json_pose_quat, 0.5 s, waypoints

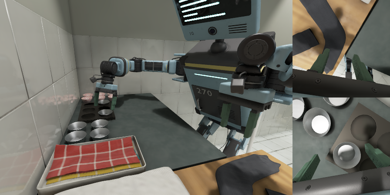R 599 -337 78, 24 12 -96, 46 -89 0, 109. L 420 237 163, 0 0 -100, -10 -100 0, 55. Base. Camera 836 367 357, -57 -77 -30, -81 59 3
{"right": {"position": [0.599, -0.337, 0.078], "rotation": [0.031, -0.962, -0.237, -0.130], "gripper": 0.109}, "left": {"position": [0.420, 0.237, 0.163], "rotation": [0.002, -0.999, 0.049, -0.002], "gripper": 0.055}, "base": [0.000, 0.000, 0.000]}

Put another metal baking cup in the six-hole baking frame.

{"right": {"position": [0.647, -0.260, 0.079], "rotation": [0.026, -0.967, -0.218, -0.132]}, "left": {"position": [0.421, 0.237, 0.163]}}
